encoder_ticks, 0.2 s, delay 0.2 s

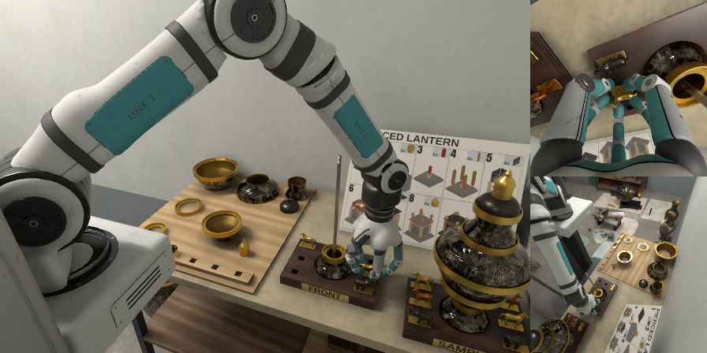R joints 45 50 94 1 36 -61, 465 -401 52, 1 0 -100, 97 26 1, 32, tips 0 -24 147, 24 -7 147, 14 20 146, -14 19 146, -22 -7 147. Torso joints 760. Base. Camera -187 -435 641, 80 36 -48, 38 -92 -5
2560,2614,3112,2056,2462,1359,32,0,-24,147,24,-7,147,14,20,146,-14,19,146,-22,-7,147,760,0,0,2048

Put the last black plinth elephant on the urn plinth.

2560,2573,3127,2055,2489,1359,35,0,-26,147,25,-8,147,15,21,146,-16,21,146,-25,-8,147,760,0,0,2048
